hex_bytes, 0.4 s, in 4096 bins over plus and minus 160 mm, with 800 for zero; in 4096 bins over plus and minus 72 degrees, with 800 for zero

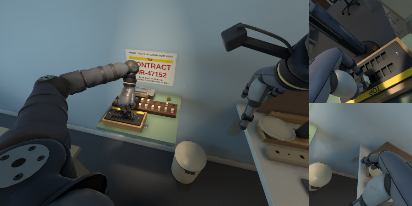R 227 221 217, 0 100 0, 52 0 85, 96, tips 15 -12 123, 21 106 124, 4 106 125, -13 107 122, -28 104 102. L -147 477 440, 0 100 0, 21 0 98, 0, tips 16 -36 124, 16 -55 126, 7 -43 67, -10 -41 60, -21 -40 54. Camera 1349, 0 69 73, 100 0 0

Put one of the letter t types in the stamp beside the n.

800800800800800800000800800800800800800800800800800800800800800800801802847800800800FFF800800800800800800800800800800800800800800800
